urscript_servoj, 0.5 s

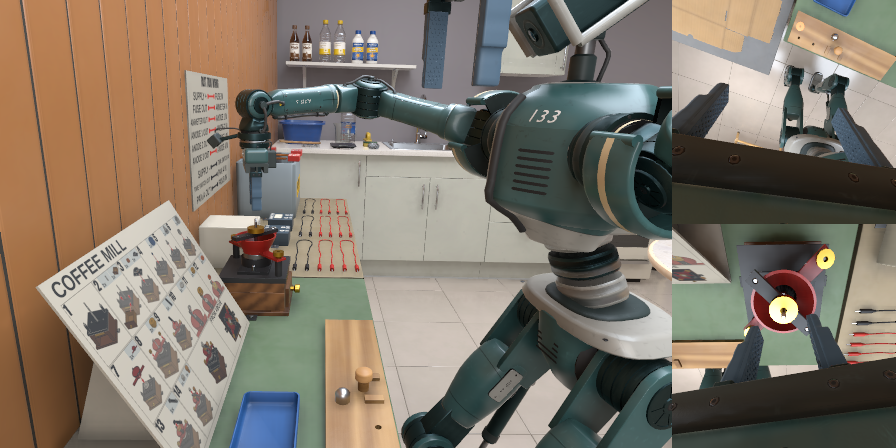R joints 109 46 -112 77 -76 85 24, 542 -316 998, 0 -1 -100, 8 -100 1, 47. L joints 146 52 -105 100 -51 113 -129, 350 261 1249, 0 0 -100, 0 -100 0, 110. Torso joints 384. Base. Camera 533 688 1224, -16 -95 -26, -99 16 3
servoj([1.8975, 0.8023, -1.9473, 1.3484, -1.3270, 1.4914, 0.4131]) # right
rq_move(145) # right
servoj([2.5475, 0.9129, -1.8300, 1.7412, -0.8831, 1.9792, -2.2450]) # left
rq_move(0) # left
set_torso([0.384])
set_base([0.000, 0.000, 0.0000])

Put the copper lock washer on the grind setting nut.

servoj([1.9028, 0.8001, -1.9444, 1.3441, -1.3237, 1.5010, 0.4126]) # right
set_base([0.000, -0.001, 0.0051])
